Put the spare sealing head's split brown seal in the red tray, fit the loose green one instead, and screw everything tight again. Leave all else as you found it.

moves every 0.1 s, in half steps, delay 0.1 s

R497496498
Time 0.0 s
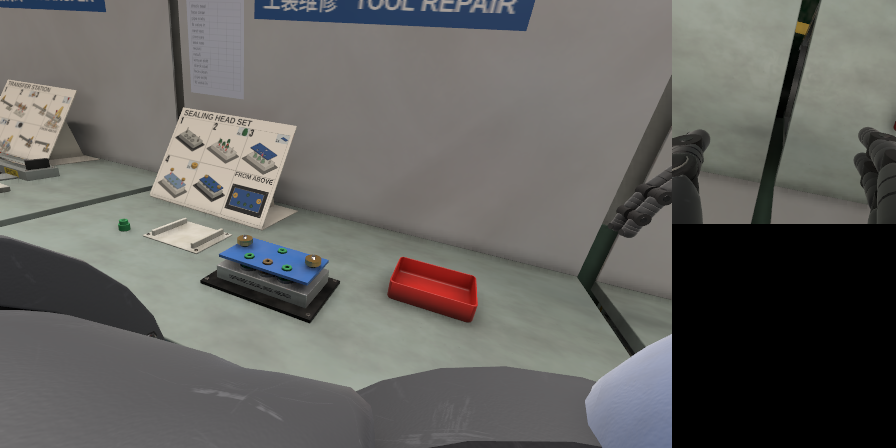C522 R651536370500600500402500519152t500408677i515590678m485590678e619434263

B500502500
B501507500
B502514500
B503521500
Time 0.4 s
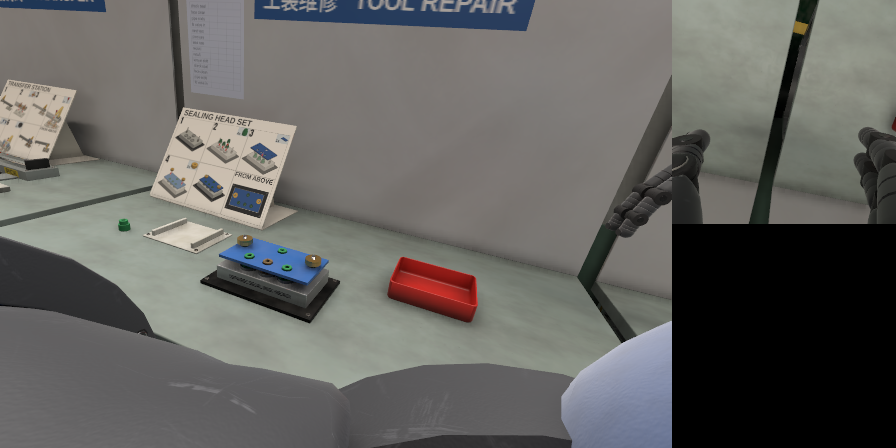C522 R650537370500600500402500519152t500408677i515590678m485590678e617434264

B503527500
B504534500
B505540500
B506546500
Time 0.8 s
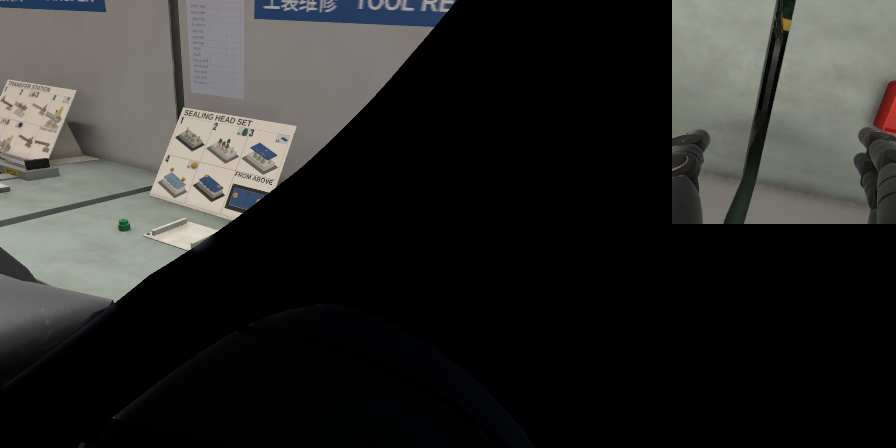C522 R637536374500600500402500519152t500408677i515590678m485590678e606434268

B507551500
B507555500
B507559500
B508564500
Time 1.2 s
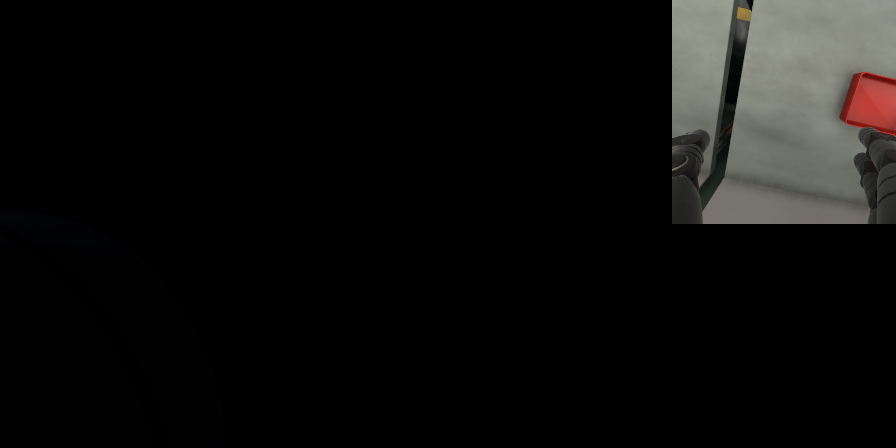C522 R614536382500600500402500519152t500408677i515590678m485590678e585434275

B508566500
B509568500
R499498497 B509570500
B509571499
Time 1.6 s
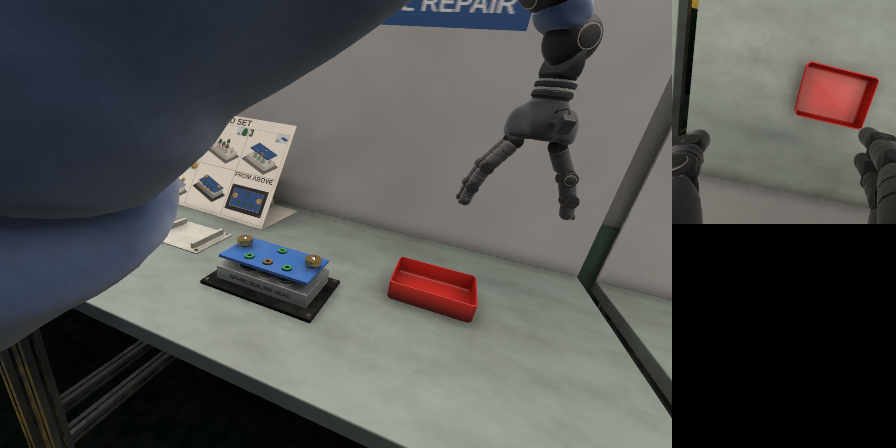C522 R586536392500600500402500519152t500408677i515590678m485590678e557434284

B509570500
B509569500
B509568500
B508566500
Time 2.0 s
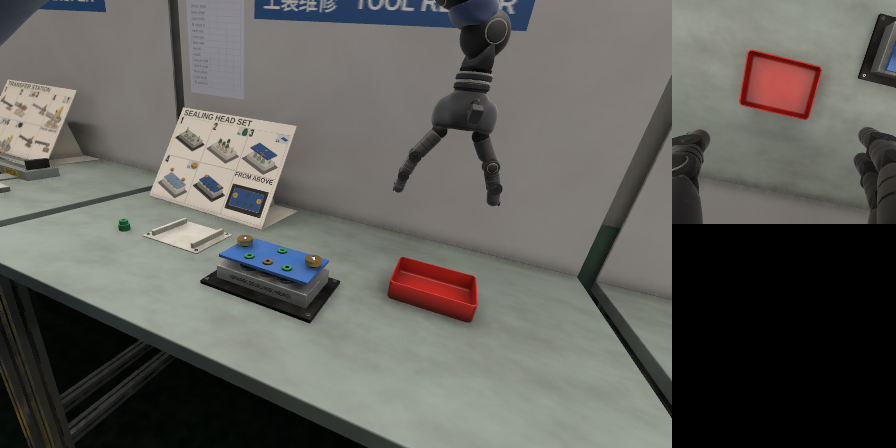C522 R557536401500600500402500519152t500408677i515590678m485590678e527434294

B508565500
B507560500
B507556500
B507552500
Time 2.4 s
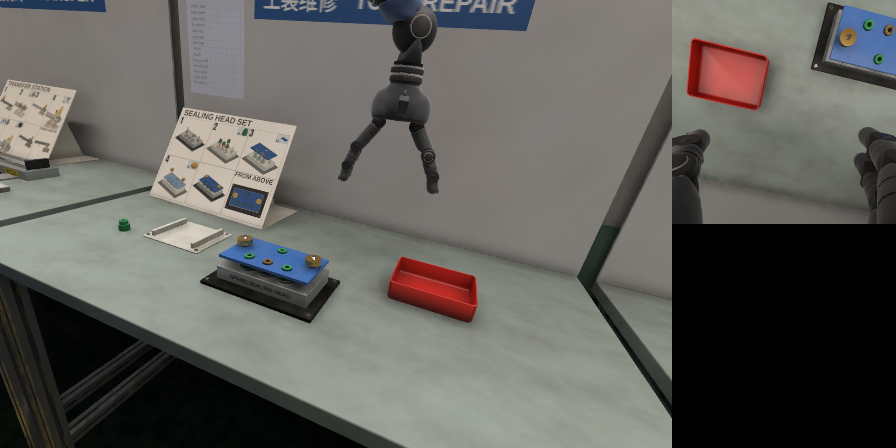C522 R530536410500600500402500519152t500408677i515590678m485590678e500434303

B506546500
B505541500
B504535500
B504529500
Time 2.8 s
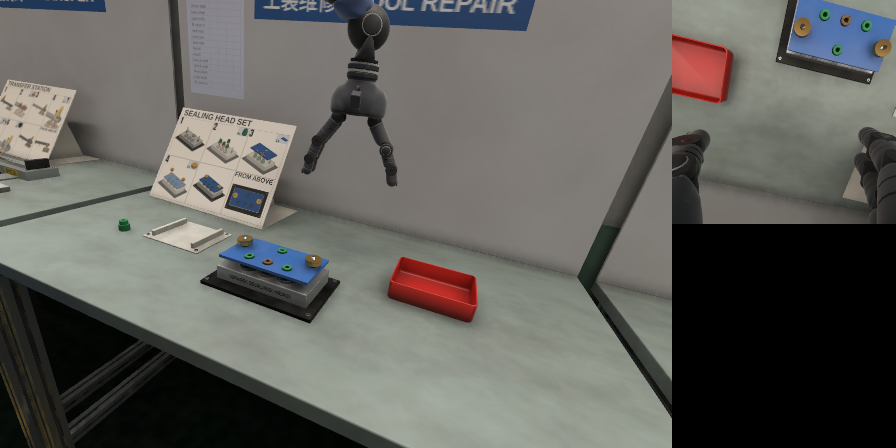C522 R511536417500600500402500519152t500408677i515590678m485590678e480434310

B503523500
B502516499
B501508500
hold
